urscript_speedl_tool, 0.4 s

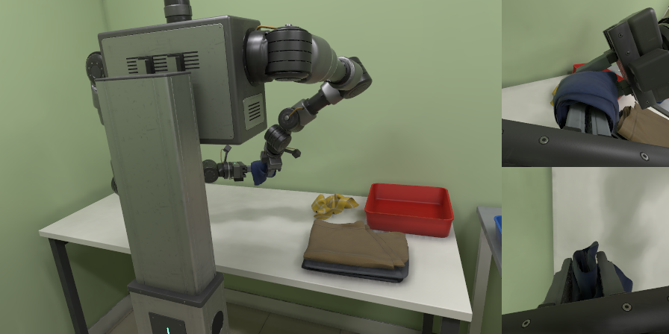R 39 431 1318, -16 76 63, 9 65 -76, 30. L 11 416 1303, 98 7 18, 18 -14 -97, 4. Base. Camera 636, -2 30 95, 100 8 0

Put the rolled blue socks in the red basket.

speedl(in_tool([0.001, 0.000, 0.001, 0.00, 0.01, 0.01]), a=5) # right
rq_move(207) # right
speedl(in_tool([-0.002, -0.001, 0.001, 0.00, 0.00, 0.00]), a=5) # left
rq_move(255) # left
set_base([0.000, 0.000, 0.000])
